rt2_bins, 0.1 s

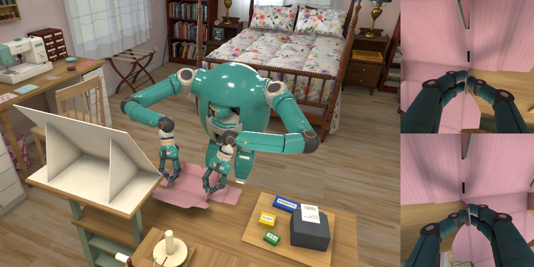R 539 -100 56, 35 22 -91, -8 97 21, 0, tips 0 -8 145, 12 7 146, -12 6 147. L 534 84 54, 35 -20 -92, 7 98 -19, 0, tips 0 7 144, 12 -7 146, -12 -7 146. Base. Camera 1393 394 884, -79 -33 -52, -39 92 1

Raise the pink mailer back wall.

0 124 129 127 128 122 128 254 128 128 128 128 128 128 128 128 128 124 129 127 128 121 128 255 128 128 128 128 128 128 128 128 128 128 128 128
